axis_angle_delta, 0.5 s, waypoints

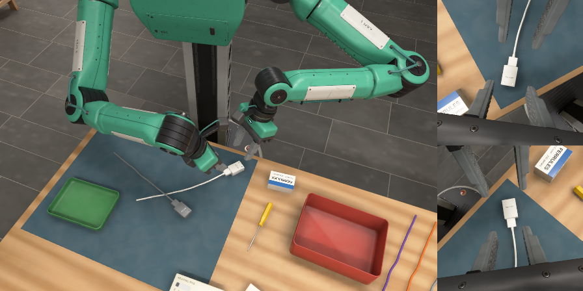R 472 148 88, -33 38 -87, 76 65 -1, 36. L 420 209 89, 23 -26 -94, -76 -65 -1, 46. Camera 983 244 850, -59 -11 -80, -18 98 0

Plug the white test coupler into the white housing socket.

right position: 0.7 -0.8 3.2
left position: -0.5 0.6 3.3; rotation: 0.13 0.34 -0.93 0.1
